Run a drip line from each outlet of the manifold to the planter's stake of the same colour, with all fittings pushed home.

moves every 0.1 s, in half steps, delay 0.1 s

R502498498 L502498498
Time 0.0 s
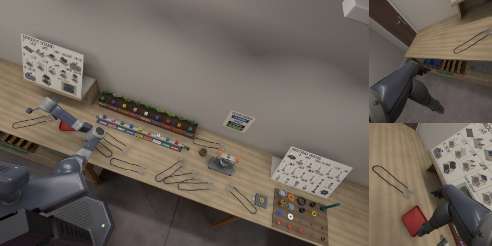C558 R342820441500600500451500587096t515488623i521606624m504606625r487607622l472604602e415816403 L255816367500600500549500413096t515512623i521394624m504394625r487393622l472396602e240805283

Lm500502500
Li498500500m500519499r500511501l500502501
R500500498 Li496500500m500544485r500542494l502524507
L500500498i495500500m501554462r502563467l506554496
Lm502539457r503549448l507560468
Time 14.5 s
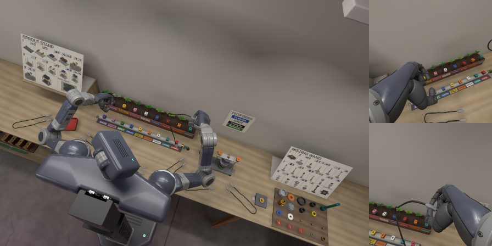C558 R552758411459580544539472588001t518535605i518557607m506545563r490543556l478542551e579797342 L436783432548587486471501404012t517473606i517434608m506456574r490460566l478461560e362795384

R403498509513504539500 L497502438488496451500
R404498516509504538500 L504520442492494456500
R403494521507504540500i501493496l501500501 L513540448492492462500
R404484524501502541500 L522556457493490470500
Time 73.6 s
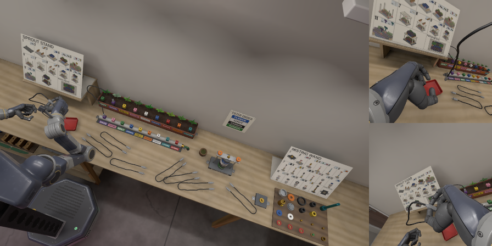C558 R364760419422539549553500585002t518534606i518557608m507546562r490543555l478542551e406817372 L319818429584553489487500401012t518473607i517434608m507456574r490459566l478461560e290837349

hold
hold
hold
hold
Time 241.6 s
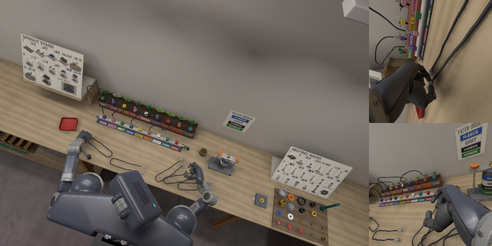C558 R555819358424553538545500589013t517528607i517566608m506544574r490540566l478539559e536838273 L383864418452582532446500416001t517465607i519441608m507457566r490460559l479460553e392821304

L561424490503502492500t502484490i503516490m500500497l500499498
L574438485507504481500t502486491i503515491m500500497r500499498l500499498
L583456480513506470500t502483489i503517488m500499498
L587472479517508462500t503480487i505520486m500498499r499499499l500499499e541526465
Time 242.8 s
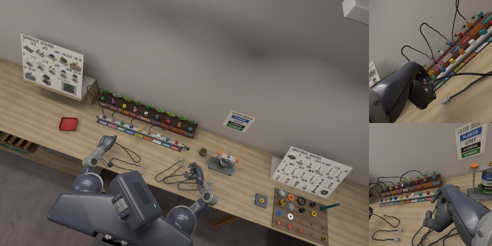C558 R555819358424553538545500589013t517528607i517566608m506544574r490540566l478539559e536838273 L441844407517580557464559428001t518465605i518443608m507455562r490457555l478458550e413829285

L598488473504496464500i503514491
L594484474502496466500
L590480473499496469500
L582472474497496471500
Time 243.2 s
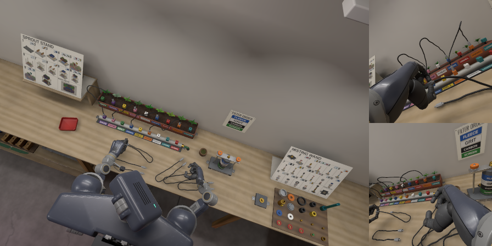C558 R555819358424553538545500589013t517528607i517566608m506544574r490540566l478539559e536838273 L462841402534572561484568429001t518465606i519443608m507455562r490457555l478458550e417829279

L576466475495498473500
L569460476492498474500t502485492i503515490l500500501
L563454477490498476500t502487494i503514491
L557442478488500478500t502486493i503515490
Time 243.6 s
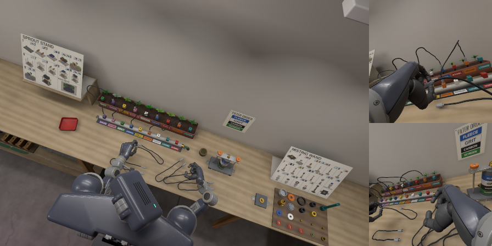C558 R555819358424553538545500589013t517528607i517566608m506544574r490540566l478539559e536838273 L478833397546566559499567425001t518465606i518443608m507455562r490457555l478458551e431830275

L551432476484502477500t502483490i504518487
L540424479481506478500t503480488i505520485m500500501
L530418481479508482500t503477485i505522482
L521416483478510484500t504475483i506524479
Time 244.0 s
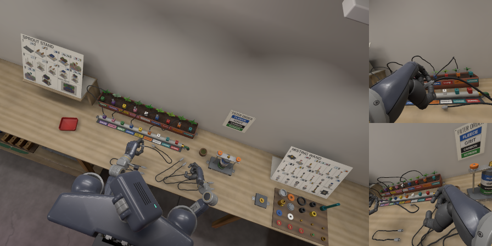C558 R556819358424552538545500589013t517528607i517566608m506544574r490540566l478539559e536837273 L489817392558565549507556417001t518465605i518443608m507455563r490457555l478458551e442831275

L515416484478510486500t504473481i507526477
L509418485478514488500
L504422487477516490500t504476484i506524480l501500500
L504424489477518492500t505474482i507526477
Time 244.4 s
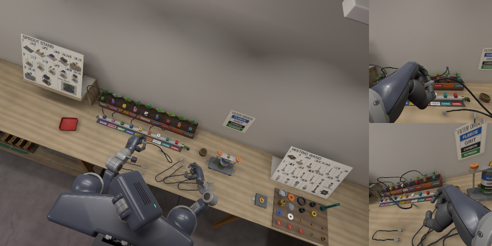C558 R556819358424552538545500589013t517528607i517566608m506544574r490540566l478539559e536838273 L493797388568566531504539408000t517464605i518443608m507455563r490457555l478458551e436838308

L504422489477520494500
L504422489477522494500
L506420491476526496500
L512420490476532496500
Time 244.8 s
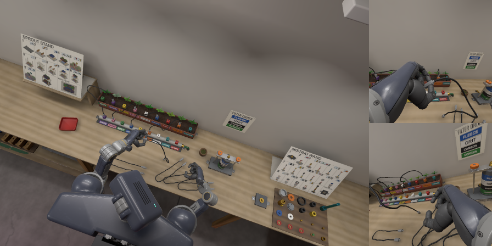C558 R555819358424553538545500589013t517528607i517566608m506544574r490540566l478539559e536838273 L494780385574567507489522403000t518464605i518443608m507455563r490457555l478458551e428826346

L516420489474534495500
L524426488474536495500
L528436489478538496500
L526454490483530495500e507452540
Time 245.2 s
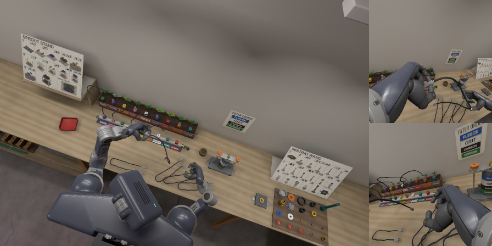C558 R555819358424553538545500589013t517528607i517566608m506544574r490540566l478539559e536837273 L499764382573563474464504407000t518464605i518443608m507455563r490457555l478458551e429809366

L517470493489520496500t504475484i507525478m500500499e500470522
L507486495t503479487i506523482m500500498l500500499
Lt502483490i504520485m500499497r500499498l500499498
L501500496500500500500t502487494i504516489
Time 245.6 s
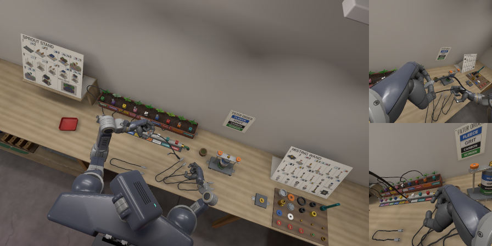C558 R555819358424553538545500589013t517528607i517566608m506544574r490540566l478539559e536838273 L501760381572560465456500410000t518464605i518443608m507454561r490457555l478458550e429804369

Lt501489495i503514490m500500501r500499500l501500500
Lr500500501l500501501
hold
hold
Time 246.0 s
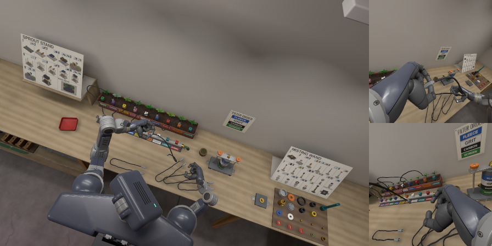C558 R555819358424553538545500589013t517528607i517566608m506544574r490540566l478539559e536838273 L501761381571560464455500410001t517465606i519443608m507454562r490456555l477458550e429804369

L498498498
hold
hold
hold
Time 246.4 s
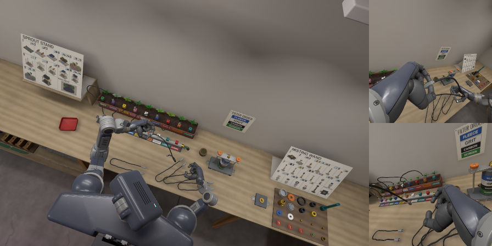C558 R555819358424553538545500589013t517528607i517566608m506544574r490540566l478539559e536838273 L501761381571560464456500410001t517465606i519443608m507454562r490456555l477458550e429804369

hold
hold
hold
hold
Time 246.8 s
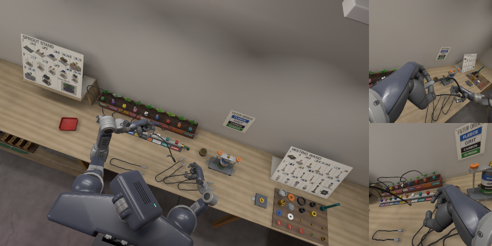C558 R555819358424553538545500589013t517528607i517566608m506544574r490540566l478539559e536838273 L501761381571560464456500410001t517465606i519443608m507454562r490456555l477458550e429804369

hold
hold
hold
hold
hold
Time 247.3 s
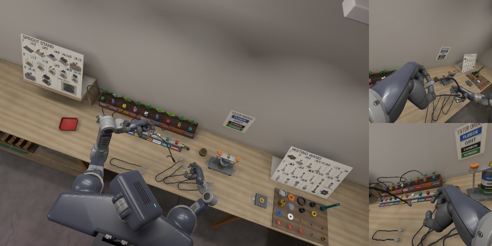C558 R555819358424553538545500589013t517528607i517566608m506544574r490540566l478539559e536838273 L501761381571560464456500410001t517465606i519443608m507454562r490456555l477458550e429804369

hold
R489506506504494501500t499496500i499504500 Lt502487494i503515489m500501501r500500501l501500501
R475514518508488501500
R459524535516480503500
R446532551522472504500t500499500
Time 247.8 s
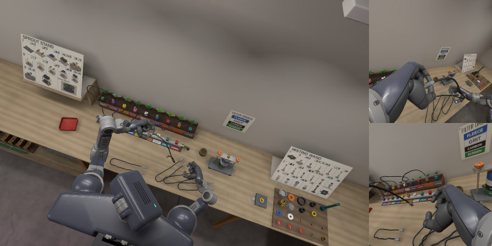C558 R553820360422551536540498591017t517525607i517569608m506544574r490540566l478539559e535838273 L501761381571560465456500410001t517465606i519443608m507455563r490456556l478458551e429804369

R440540565524466504500
R439542568524466504500
R436536564522468502500
R433526555518474501500
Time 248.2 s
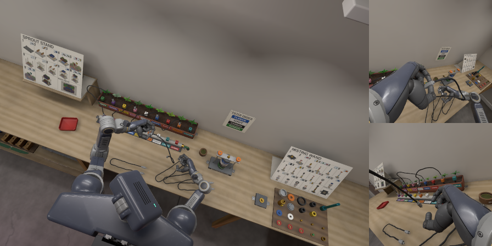C558 R540828373413543524518483597018t517524607i517570608m506544574r490540566l478539559e540838276 L501761381571560465456500410001t517465606i519443608m507455563r490456556l478458551e429804369

R441514536512484500500
R456504517506494499500
R477500504
hold
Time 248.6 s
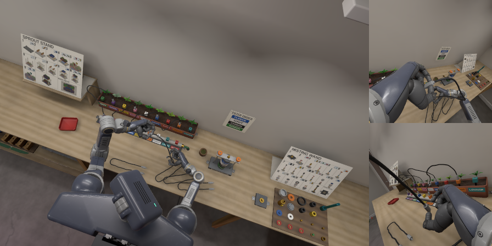C558 R528832382410541515504474596018t517524607i517570608m506544574r490540566l478539559e544838280 L501761381571560464456500410001t517465606i519443608m507455563r490456556l478458551e429804369

hold
hold
hold
hold
